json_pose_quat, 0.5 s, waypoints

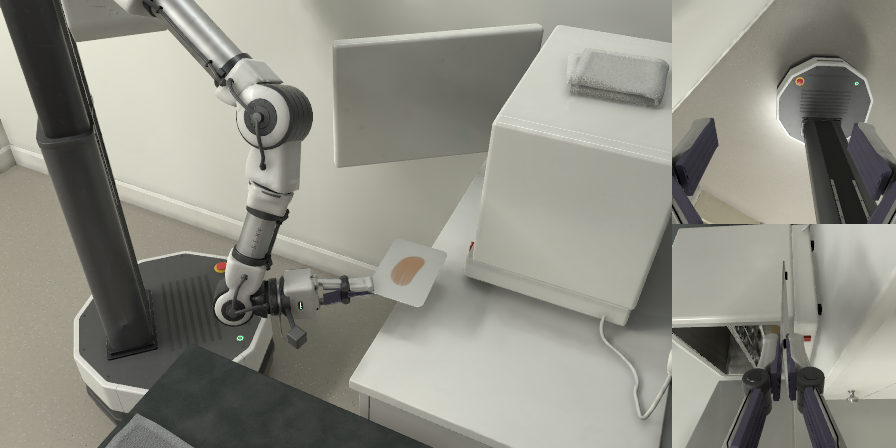R 357 -662 868, 98 -20 2, 2 0 -100, 4. L 447 246 1086, 0 0 -100, 0 -100 0, 96. Camera 92 -1403 1642, 22 75 -63, 95 -30 -2
{"right": {"position": [0.357, -0.662, 0.868], "rotation": [0.451, -0.440, 0.544, -0.554], "gripper": 0.004}, "left": {"position": [0.447, 0.246, 1.086], "rotation": [0.001, -1.000, 0.000, 0.000], "gripper": 0.096}}

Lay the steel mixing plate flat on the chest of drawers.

{"right": {"position": [0.354, -0.676, 0.807], "rotation": [0.388, -0.372, 0.592, -0.600], "gripper": 0.000}, "left": {"position": [0.447, 0.247, 1.086]}}
